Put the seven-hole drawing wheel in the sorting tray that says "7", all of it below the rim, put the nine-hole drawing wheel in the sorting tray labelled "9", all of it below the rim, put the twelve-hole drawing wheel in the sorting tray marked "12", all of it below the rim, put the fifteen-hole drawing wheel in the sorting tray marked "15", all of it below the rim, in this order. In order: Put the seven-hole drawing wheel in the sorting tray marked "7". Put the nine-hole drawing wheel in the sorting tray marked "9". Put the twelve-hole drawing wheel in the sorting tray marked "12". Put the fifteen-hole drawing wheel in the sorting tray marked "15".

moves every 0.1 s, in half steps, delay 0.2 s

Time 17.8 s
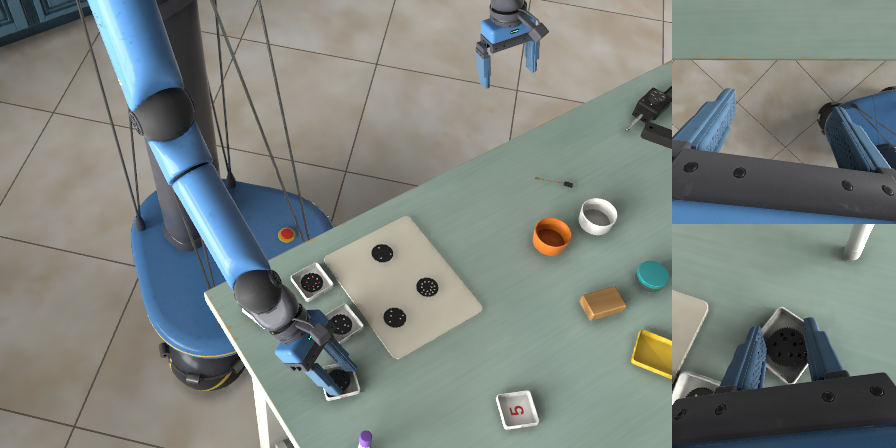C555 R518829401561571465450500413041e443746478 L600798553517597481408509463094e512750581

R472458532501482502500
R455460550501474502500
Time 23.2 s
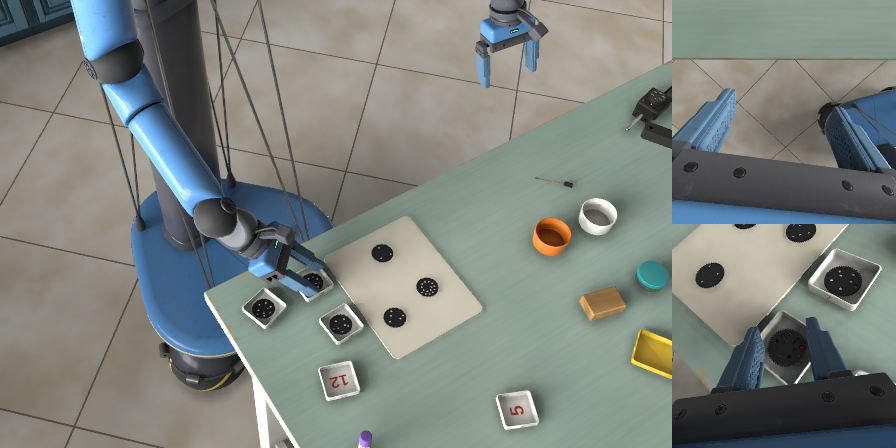C555 R506828450575564485481500402045e417751512 L600798554517597481408509463094e512750581

hold
hold
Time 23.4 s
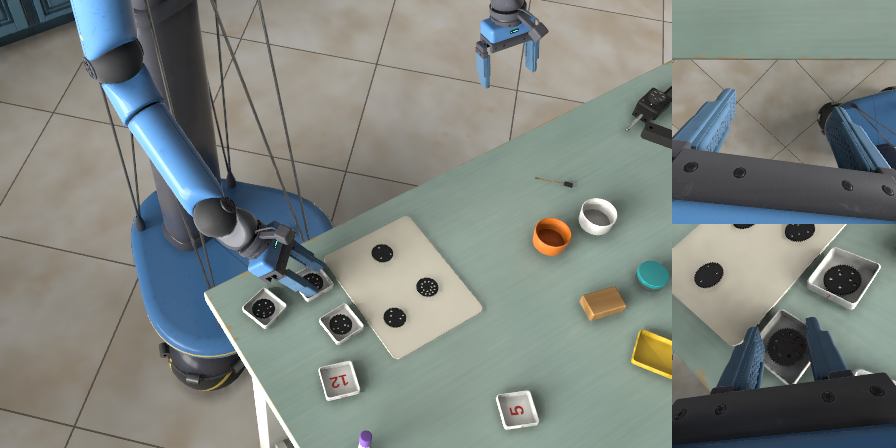C555 R506829450575564485480500402045e417751513 L600798553517597481408509463094e512750581

hold
hold
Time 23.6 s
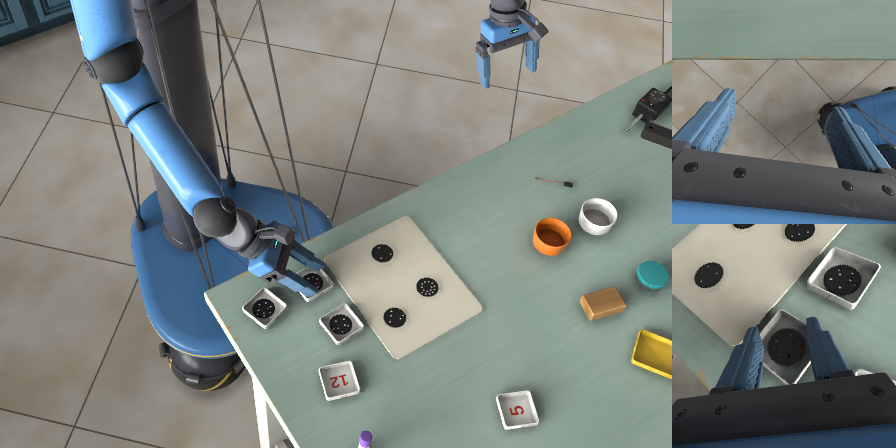C555 R505829450575564485480500402047e417751513 L600798553517597481408509463094e512750581

R501510502
R501518502
R501520502
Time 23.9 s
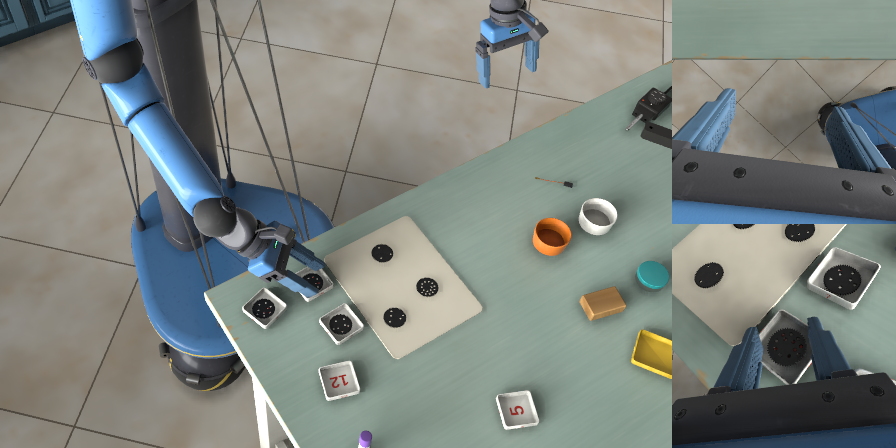C555 R505829450575564485480500402048e417751513 L600798554517597481408509463094e512750581

hold
hold
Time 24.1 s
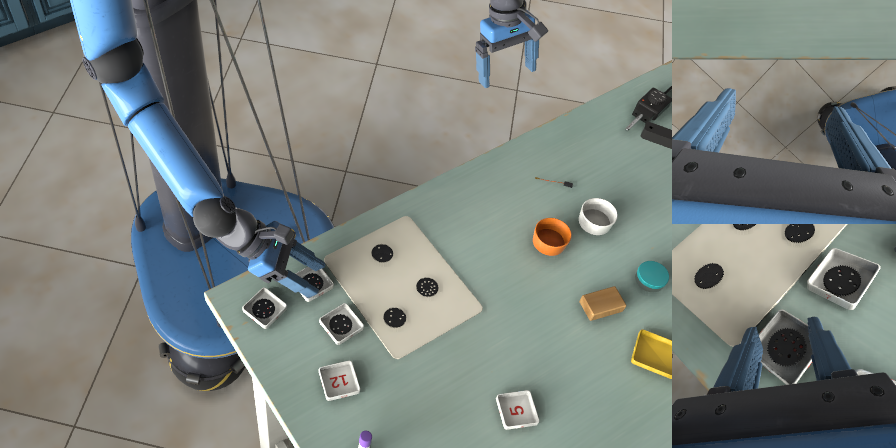C555 R506829450576563484480500402048e417751512 L600798554517597481408509463094e512750581

R499520503
R499520503502498506497
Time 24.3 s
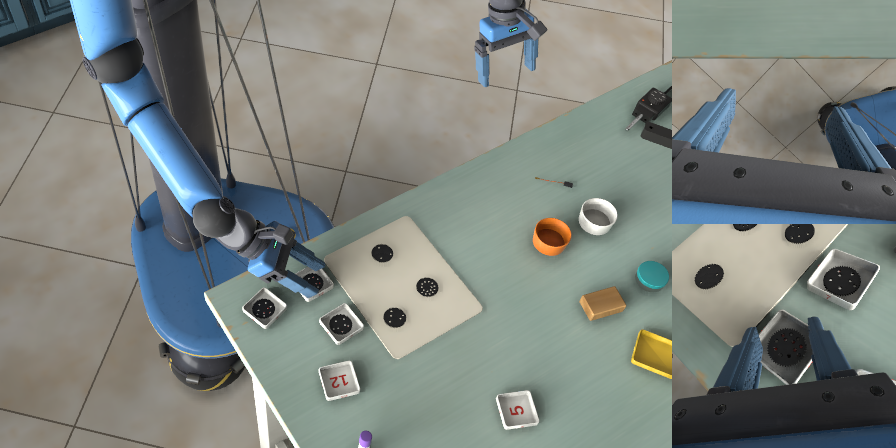C555 R506829450576563484480500402049e418751512 L600798554517597481408509463094e512750581

hold
hold
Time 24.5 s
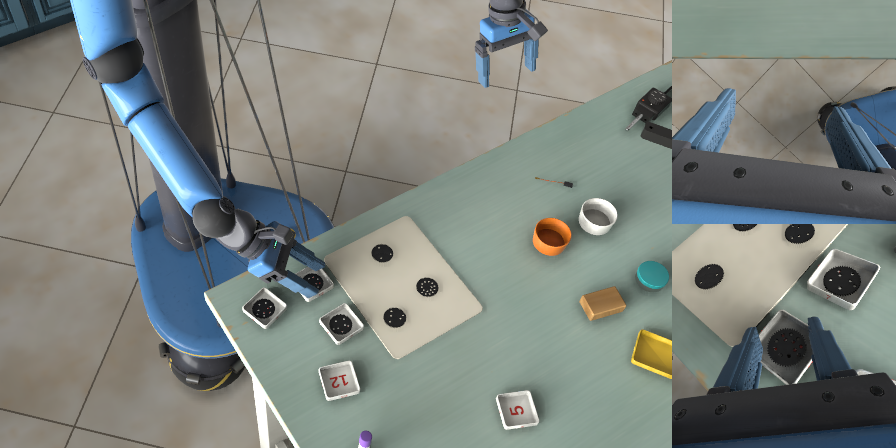C555 R506829450576563484480500402049e417751512 L600798554517597481408509463094e512750581

R499520503501500504496
hold
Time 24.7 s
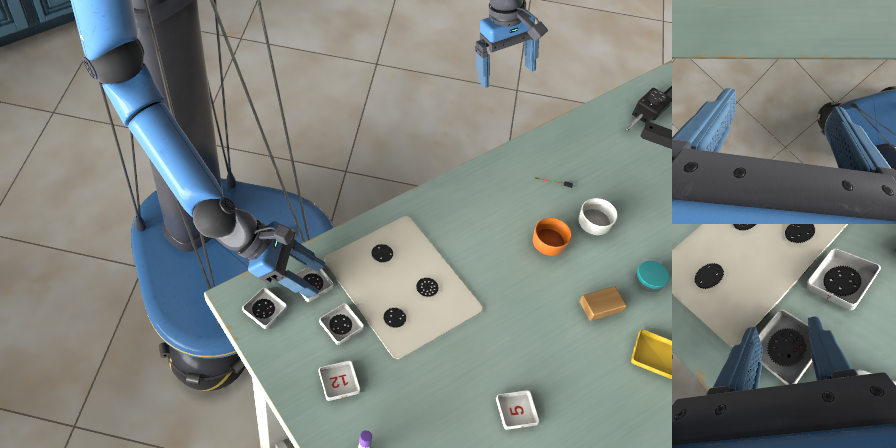C555 R506829450576563484480500402048e417751512 L600798554517597481408509463094e512750581

R499518504501500504497
R499518504
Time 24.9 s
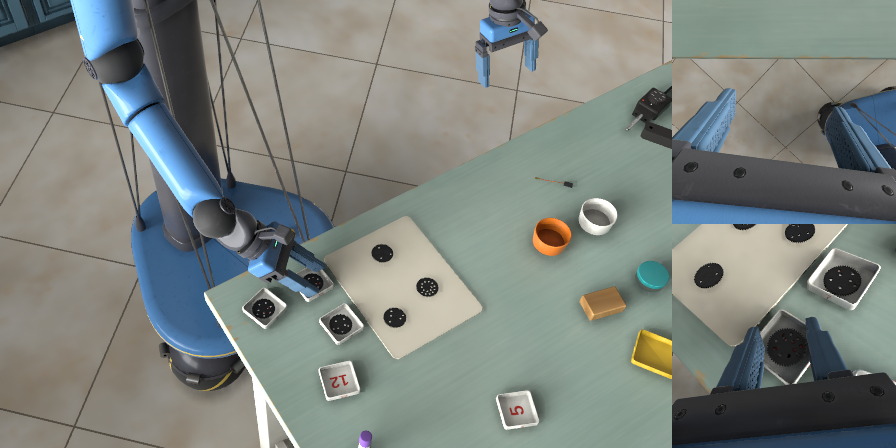C555 R506829450576563484480499402044e418751512 L600798554517597481408509463094e512750581

R499518504503498503497
hold
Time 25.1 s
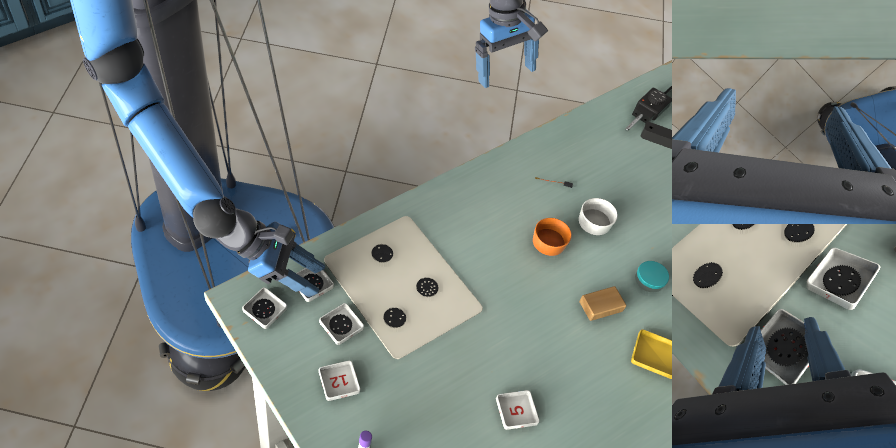C555 R506829450576563484480499402042e417751512 L600798554517597481408509463094e512750581

hold
hold
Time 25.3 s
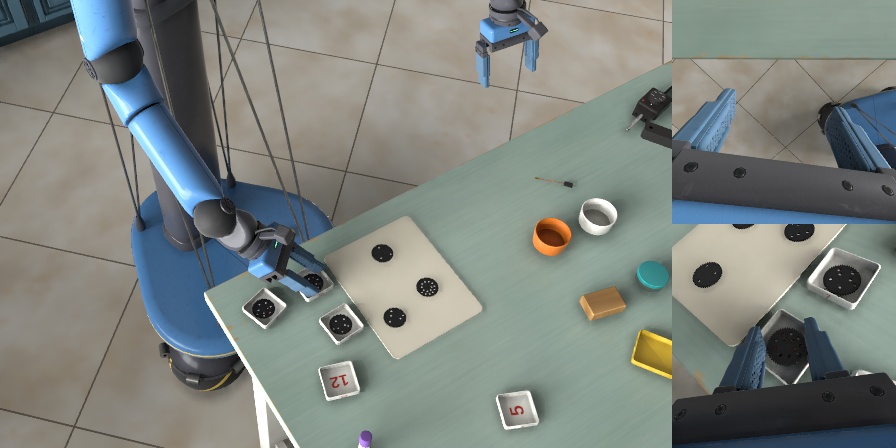C555 R506829450576563484480499402041e418751512 L600798554517597481408509463094e512750581

hold
R501510504504500511496
R501504502505500517500
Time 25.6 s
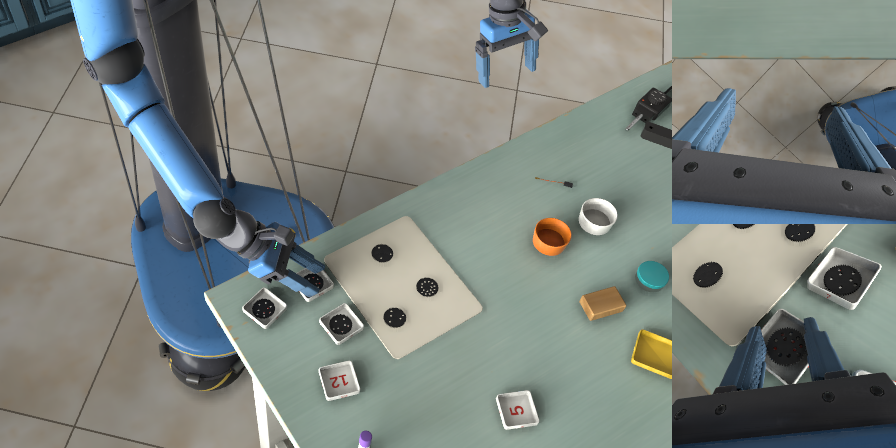C555 R506829450576563484480499402041e418751512 L600798554517597481408509463094e512750581

R499500503505500515500
R500494500504500511500
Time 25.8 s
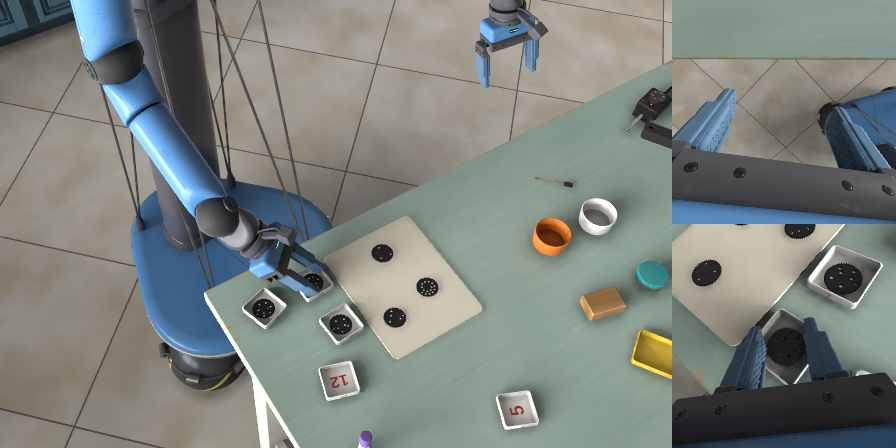C555 R506829450573567485480499402041e417751512 L600798554517597481408509463094e512750581

R500488500
R501480497
